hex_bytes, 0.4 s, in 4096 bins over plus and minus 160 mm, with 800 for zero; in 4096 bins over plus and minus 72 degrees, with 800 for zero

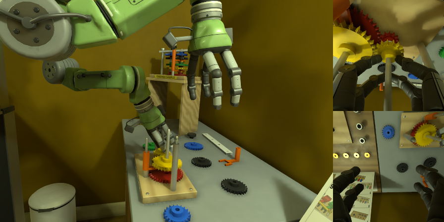R 98 46 412, 17 99 4, -25 0 97, 100, tips 18 -58 146, 18 58 146, -18 58 146, -18 -58 146. L 10 244 631, 45 87 21, -41 0 91, 22, tips 18 19 147, 18 -19 146, -18 -7 143, -18 6 142. Base. Camera 335, 1 20 98, 100 -5 0

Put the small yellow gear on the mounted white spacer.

80080080080080080034C800800800800800800800800800800800800728802693800800800C7380085F80F80079A8118007BE804800842804800800800
